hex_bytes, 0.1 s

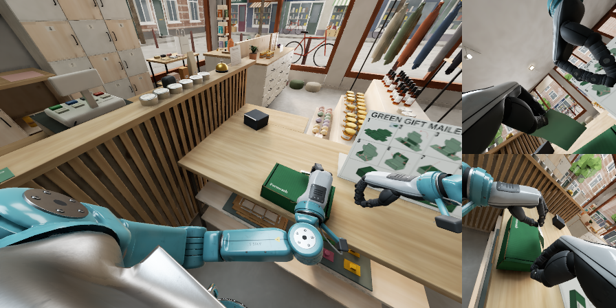R 371 392 232, -1 100 0, -40 0 92, 0, tips 14 42 124, 21 52 125, 4 50 125. L 265 372 311, 36 50 79, -20 87 -45, 0, tips 15 -41 124, 21 -52 125, 5 -51 125. Base. Head 33 42. Camera 1368, 0 67 74, 100 0 0

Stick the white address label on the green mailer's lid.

800800800800800800FFB800800800800800800800800800800800800800800800FFF800800800800800800800800800800800800800800
